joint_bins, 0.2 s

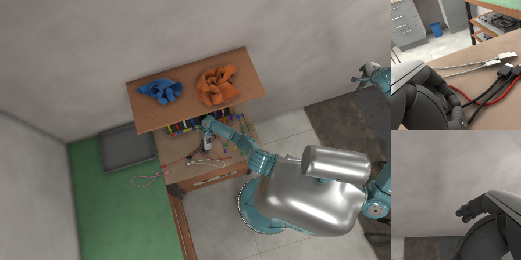R joints 136 6 -80 61 -90 102 -125, 472 -23 654, 0 0 -100, 100 0 0, 96, tips 15 -12 123, 21 106 124, 4 106 125. L joints 30 10 82 68 -65 -102 152, 101 584 -3, -29 31 -91, 72 69 0, 0, tips 18 -39 107, 19 -52 109, 6 -43 74. Torso joints 407. Base. Camera -260 317 1653, 27 21 -94, 39 -92 -9

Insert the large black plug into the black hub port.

128 128 128 128 128 128 128 255 128 128 128 128 128 128 128 128 128 128 127 127 130 128 127 126 0 128 125 126 129 131 126 128 128 126 128 128 128 128
